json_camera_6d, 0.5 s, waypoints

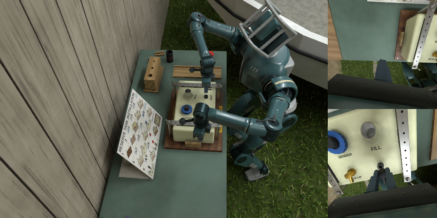R 242 -114 1848, 8 62 78, 12 -78 61, 18. L 177 140 1546, 8 62 78, 31 -76 58, 0. Base. Camera 1593, -8 -62 -78
{"right": {"position": [0.242, -0.114, 1.848], "rotation": [-0.990, -0.047, 0.134, 0.120, -0.781, 0.612], "gripper": 0.018}, "left": {"position": [0.177, 0.140, 1.546], "rotation": [-0.948, -0.193, 0.252, 0.307, -0.758, 0.575], "gripper": 0.000}, "base": [0.000, 0.000, 0.000]}

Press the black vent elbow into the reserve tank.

{"right": {"position": [0.247, -0.109, 1.844], "rotation": [-0.990, -0.045, 0.137, 0.121, -0.779, 0.615], "gripper": 0.000}, "left": {"position": [0.177, 0.140, 1.546], "rotation": [-0.948, -0.193, 0.251, 0.307, -0.758, 0.575], "gripper": 0.000}, "base": [0.000, 0.000, 0.000]}
